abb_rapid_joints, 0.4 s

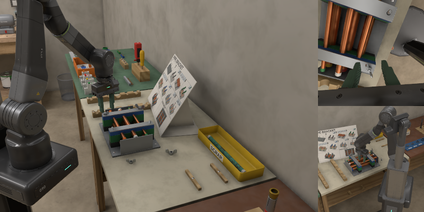R joints -84 24 111 0 44 105, 164 344 136, 1 1 -100, -36 -93 -1, 42. Torso joints 517. Base. Camera 851 -603 724, -37 81 -45, 91 42 2
MoveAbsJ [-83.6,24.2,110.8,-0.3,44.4,104.7], vmax, fine, tool0;
g_MoveTo 42.4;
Set_torso [516.8];
Set_base [0.0,0.0,0.0];

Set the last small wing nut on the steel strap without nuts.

MoveAbsJ [-68.6,22.3,113.4,0.1,43.9,71.7], vmax, fine, tool0;
Set_base [-0.1,0.1,0.0];
